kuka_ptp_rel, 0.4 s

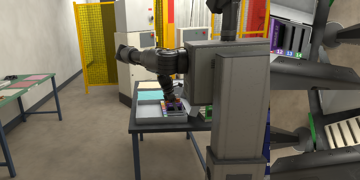R joints 83 36 -117 135 -33 -22 77, 325 -77 117, -3 57 -82, 100 5 0, 9. L joints 95 42 -123 136 -44 -17 83, 351 183 120, 0 -34 -94, -100 -1 0, 28. Torso joints 793. Base. Camera -895 367 662, 95 6 -31, 4 -100 -6

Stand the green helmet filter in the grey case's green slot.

R: PTP_REL {A1 -6.51, A2 -7.21, A3 -0.56, A4 0.58, A5 0.67, A6 -11.48, A7 3.72}
R: GRIP(5.8)
L: PTP_REL {A1 -6.56, A2 -14.66, A3 -0.12, A4 3.78, A5 -0.97, A6 -13.96, A7 14.36}
